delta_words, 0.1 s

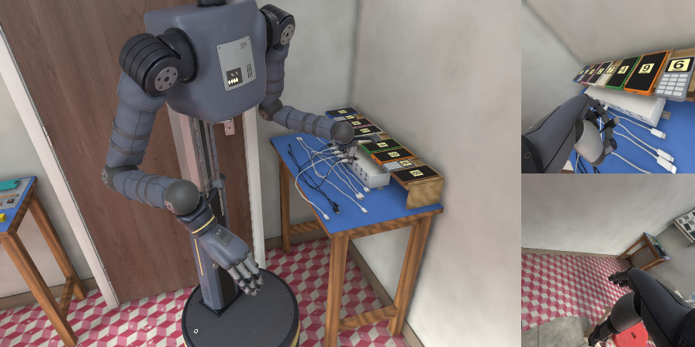R -88 621 548, 0 100 0, 88 0 -48, 96, tips 15 -12 123, 21 106 124, 4 106 125, -13 107 122, -28 104 102. L 311 700 1152, 10 99 12, -34 15 -93, 2, tips 18 -35 105, 19 -58 108, 7 -45 63, -10 -42 56, -22 -41 51. Base. Camera 830, -3 54 84, 100 5 0

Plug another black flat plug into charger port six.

R right 0t500500500i500500500m500500500r500500500l500500500 L left 5 down 3 away 47 ccw 9 tipright 1 close 2t502485491i502515490m500500500r500500500l500500500 B500500500
